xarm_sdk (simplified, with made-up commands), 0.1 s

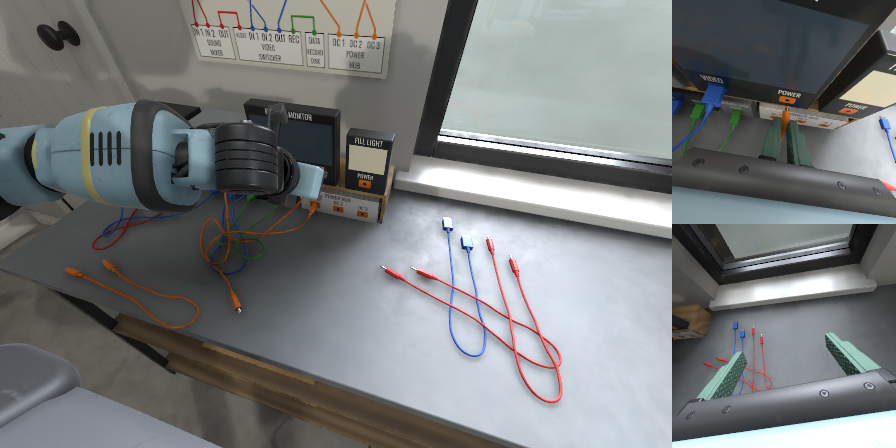R 505 -343 264, 69 11 -71, 15 -99 -1, 110. L 608 195 112, 72 -3 -69, -4 -100 0, 10. Base. Head 17 46. Camera 231 24 430, 67 21 -72, 29 -96 0
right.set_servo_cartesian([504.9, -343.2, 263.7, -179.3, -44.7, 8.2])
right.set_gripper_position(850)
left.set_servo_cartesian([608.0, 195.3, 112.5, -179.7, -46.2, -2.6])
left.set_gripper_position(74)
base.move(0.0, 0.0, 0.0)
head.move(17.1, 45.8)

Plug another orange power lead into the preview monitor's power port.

right.set_servo_cartesian([505.0, -343.3, 263.7, -179.3, -44.7, 8.2])
left.set_servo_cartesian([612.5, 194.5, 113.5, -179.9, -45.7, -2.0])
left.set_gripper_position(4)
base.move(-0.1, 0.1, 0.0)
